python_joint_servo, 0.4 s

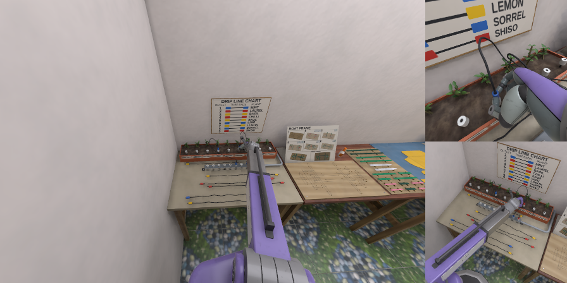R joints 24 78 185 20 -35 37, 814 -248 110, 47 49 -74, 56 -81 -18, 0, tips 17 37 104, 19 60 104, 8 32 69, -8 28 63, -17 31 56. Torso joints 704. Base. Camera 39 151 893, 74 -17 -65, -23 -97 0
arm.servo_j([0.412, 1.366, 0.185, 0.352, -0.615, 0.650])
arm.gripper.move(0.000)
arm.move_thumb(0.017, 0.037, 0.104)
arm.move_index(0.019, 0.060, 0.104)
arm.move_middle(0.008, 0.032, 0.069)
arm.move_ring(-0.008, 0.028, 0.063)
arm.move_little(-0.017, 0.031, 0.056)
torso.move(0.704)
base.move(0.000, 0.000, 0.000)

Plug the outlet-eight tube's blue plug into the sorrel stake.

arm.servo_j([0.412, 1.348, 0.189, 0.359, -0.599, 0.641])
arm.move_thumb(0.019, 0.051, 0.096)
arm.move_index(0.021, 0.046, 0.096)
arm.move_middle(0.007, 0.032, 0.070)
arm.move_ring(-0.008, 0.029, 0.062)
arm.move_little(-0.016, 0.031, 0.056)
